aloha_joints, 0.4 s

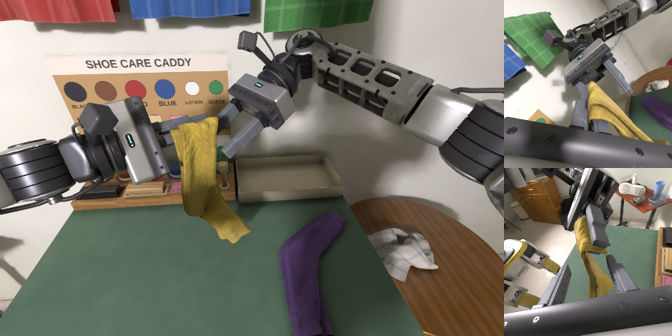R joints 87 24 -75 64 -42 87 -75, 481 -10 1067, -39 75 -53, 89 46 0, 56. L joints 79 53 -85 116 -162 -1 -168, 488 20 1095, 46 -89 0, -54 -28 -79, 4. Torso joints 378. Base. Head -8 36. Camera 127 -12 1266, 80 -11 -59, -14 -99 0
[1.387, 0.933, -1.478, 2.021, -2.827, -0.012, -2.923, 0.04, 1.526, 0.423, -1.312, 1.114, -0.726, 1.517, -1.303, 0.51, 0.378, 0.000, 0.000, 0.000, -0.141, 0.629]

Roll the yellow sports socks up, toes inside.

[1.387, 0.933, -1.478, 2.021, -2.828, -0.012, -2.924, 0.04, 1.498, 0.411, -1.320, 1.179, -0.746, 1.444, -1.276, 0.51, 0.378, 0.000, 0.000, 0.000, -0.142, 0.631]
